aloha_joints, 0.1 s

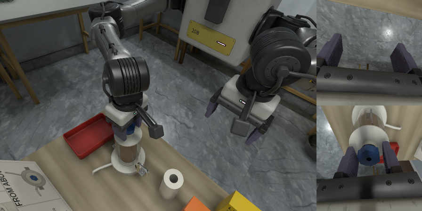R joints 84 2 -81 69 81 -96 150, 575 64 186, 0 0 -100, 99 10 0, 48. L joints 97 58 -84 120 99 -99 63, 438 265 278, 0 0 -100, 0 -100 0, 94. Torso joints 308. Camera 761 279 581, -57 -39 -72, -66 74 12
[1.698, 1.013, -1.466, 2.088, 1.736, -1.721, 1.092, 1.00, 1.460, 0.041, -1.408, 1.203, 1.414, -1.679, 2.615, 0.51, 0.308]

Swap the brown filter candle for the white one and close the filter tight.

[1.698, 1.013, -1.466, 2.088, 1.736, -1.721, 1.092, 1.00, 1.460, 0.041, -1.409, 1.204, 1.414, -1.679, 2.611, 0.08, 0.308]
